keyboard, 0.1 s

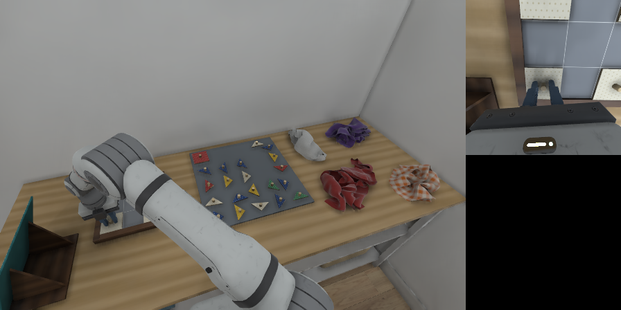R -454 741 432, 0 100 0, 92 0 40, 22. Base. Camera 1577, 0 68 73, 100 0 0

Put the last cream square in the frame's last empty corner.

> r3
